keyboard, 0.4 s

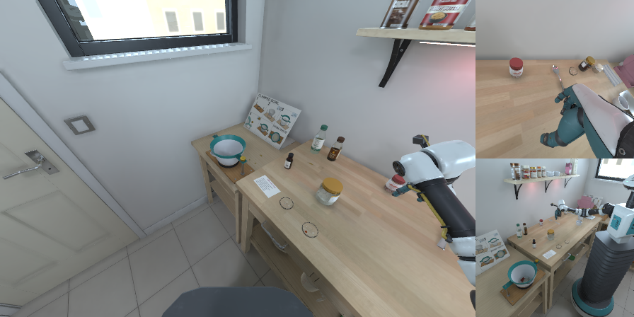R 594 465 325, -14 98 15, 98 16 -15, 49, tips 15 3 125, 15 90 126, 6 44 75, -10 40 66, -21 39 59. Base. Head 0 41. Camera 719, 0 66 75, 100 0 0

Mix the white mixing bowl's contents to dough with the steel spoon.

> d61 f30 s39 k4 e15 l3
